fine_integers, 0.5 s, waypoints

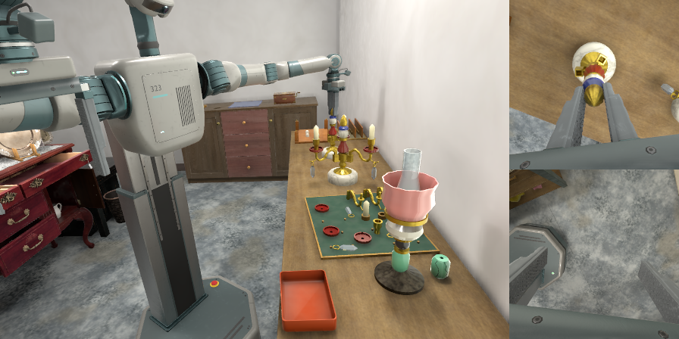R 453 -479 441, 0 0 -100, 0 -100 0, 128. L 262 900 242, 0 0 -100, 89 -45 0, 25. Base. Camera 928 -608 594, -59 72 -37, 79 60 -9
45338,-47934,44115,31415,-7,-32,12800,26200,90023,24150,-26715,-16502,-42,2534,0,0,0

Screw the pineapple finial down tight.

45371,-47856,44169,31406,-10,-26,12800,26117,89919,23314,-31342,2136,-33,47,-1,1,2
